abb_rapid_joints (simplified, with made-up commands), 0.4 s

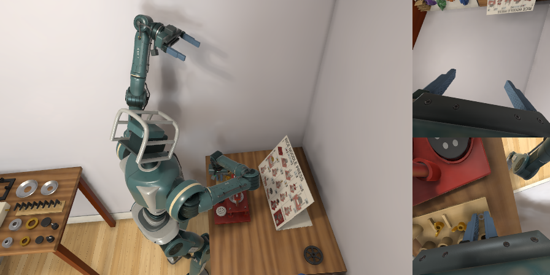R joints 79 17 -110 98 -105 69 -136, 383 -24 804, 0 0 -100, -67 74 0, 14. L joints 165 -12 128 23 113 106 155, 346 18 1670, 33 -86 -39, 91 40 -10, 110. Torso joints 415. Base. Camera -203 -772 2212, 39 55 -73, 74 -66 -10
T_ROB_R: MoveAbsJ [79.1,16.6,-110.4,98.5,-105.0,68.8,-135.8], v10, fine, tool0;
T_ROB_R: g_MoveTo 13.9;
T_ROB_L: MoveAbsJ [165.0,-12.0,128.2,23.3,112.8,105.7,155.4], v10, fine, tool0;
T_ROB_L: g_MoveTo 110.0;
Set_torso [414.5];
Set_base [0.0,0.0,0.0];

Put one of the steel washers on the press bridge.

T_ROB_R: MoveAbsJ [84.4,20.5,-107.3,105.6,-101.0,73.0,-133.1], v150, fine, tool0;
T_ROB_R: g_MoveTo 0.0;
T_ROB_L: MoveAbsJ [165.0,-12.1,128.2,23.3,112.8,105.7,155.4], v10, fine, tool0;
Set_base [0.0,0.1,0.0];
